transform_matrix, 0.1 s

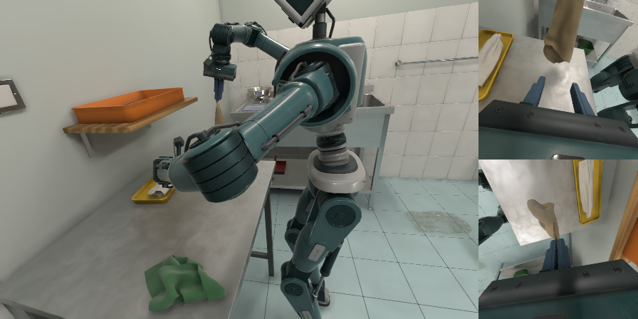R 386 -59 1195, 27 -14 -95, 96 9 26, 3. L 392 156 986, -5 -88 -47, -100 5 0, 50. Base. Camera 66 767 1330, 28 -86 -42, -96 -26 -10
right matrix: -0.045 0.962 0.268 0.386 0.986 0.086 -0.141 -0.059 -0.159 0.258 -0.953 1.195; gripper: 0.003
left matrix: -0.029 -0.999 -0.045 0.392 -0.473 0.054 -0.879 0.156 0.880 -0.004 -0.474 0.986; gripper: 0.050
base: 0.000 0.000 0.000

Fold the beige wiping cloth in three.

right matrix: -0.140 0.948 0.285 0.386 0.977 0.179 -0.114 -0.059 -0.159 0.262 -0.952 1.195; gripper: 0.000
left matrix: -0.050 -0.995 -0.084 0.391 -0.472 0.098 -0.876 0.153 0.880 -0.004 -0.474 0.985
